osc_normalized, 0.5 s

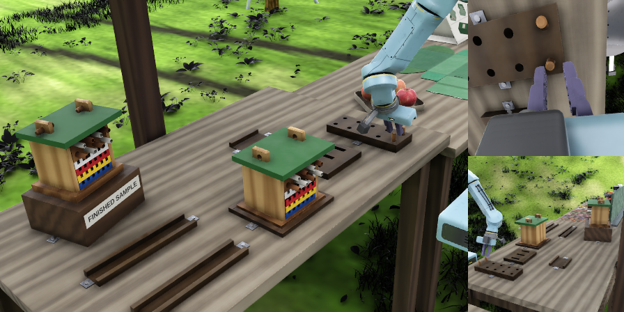R 415 47 66, 0 -41 -91, -100 0 0, 20. Base. Camera -295 1334 771, 64 -60 -47, -71 -70 -8

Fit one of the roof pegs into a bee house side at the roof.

[0.007, 0.001, -0.034, -0.019, -0.004, -0.001, 0.43, 0.000, 0.000, 0.000]
